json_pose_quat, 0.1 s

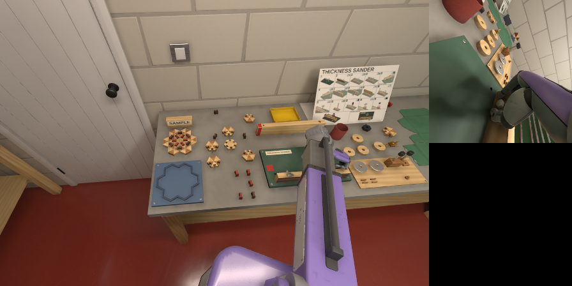R 631 -169 43, -32 -25 -91, 37 -92 12, 11, tips 15 26 122, 15 69 123, 7 35 85, -9 31 78, -18 32 69. Base. Camera 27 196 831, 57 20 -80, 33 -94 0
{"arm": {"position": [0.631, -0.169, 0.043], "rotation": [0.095, 0.963, 0.173, -0.186], "gripper": 0.011, "thumb": [0.015, 0.026, 0.122], "index": [0.015, 0.069, 0.123], "middle": [0.007, 0.035, 0.085], "ring": [-0.009, 0.031, 0.078], "little": [-0.018, 0.032, 0.069]}, "base": [0.000, 0.000, 0.000]}

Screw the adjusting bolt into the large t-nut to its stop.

{"arm": {"position": [0.630, -0.170, 0.043], "rotation": [-0.029, 0.957, 0.196, -0.214], "thumb": [0.015, 0.025, 0.122], "middle": [0.006, 0.036, 0.087], "ring": [-0.009, 0.031, 0.077], "little": [-0.018, 0.032, 0.070]}}
